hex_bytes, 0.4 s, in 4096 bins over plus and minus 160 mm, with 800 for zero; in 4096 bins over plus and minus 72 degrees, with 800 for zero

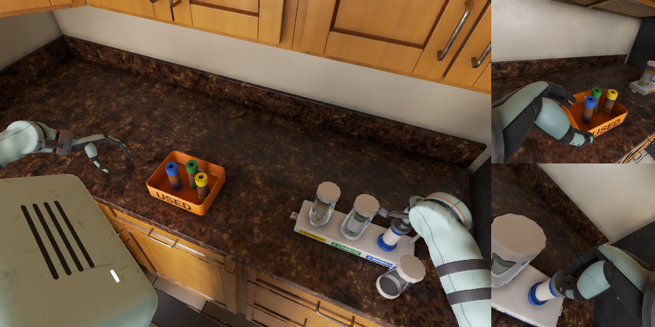R 387 622 340, 0 100 1, 55 -1 83, 19, tips 13 24 104, 17 55 105, 3 56 105. L -348 601 510, 66 66 -37, -50 1 -87, 56, tips 13 -5 104, 18 -74 105, 3 -73 105. Base. Camera 777, 1 77 64, 100 -1 0

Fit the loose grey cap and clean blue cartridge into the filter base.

7FF7FF80E800800800FFF8068887DE7FF7B67E68007D07EA8008008008008008004E1800800800800800800800800800800800800
